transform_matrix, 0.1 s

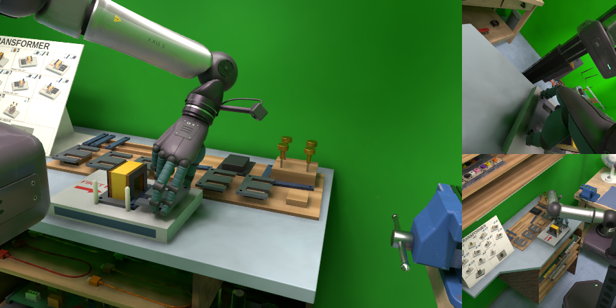R 459 -65 51, 2 19 -98, -100 -2 -2, 91, tips 13 4 125, 21 112 122, 3 110 125, -10 40 66, -21 39 59. Base. Camera -103 -341 361, 89 29 -34, 33 -94 6
matrix: 0.020 -1.000 0.016 0.459 -0.981 -0.017 0.194 -0.065 -0.194 -0.020 -0.981 0.051; gripper: 0.091; thumb: 0.013 0.004 0.125; index: 0.021 0.112 0.122; middle: 0.003 0.110 0.125; ring: -0.010 0.040 0.066; little: -0.021 0.039 0.059
base: 0.000 0.000 0.000

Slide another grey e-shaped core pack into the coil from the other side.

matrix: 0.014 -1.000 0.004 0.459 -0.984 -0.013 0.176 -0.058 -0.176 -0.007 -0.984 0.049; gripper: 0.077; thumb: 0.014 0.031 0.122; index: 0.022 0.109 0.123; middle: 0.004 0.093 0.127
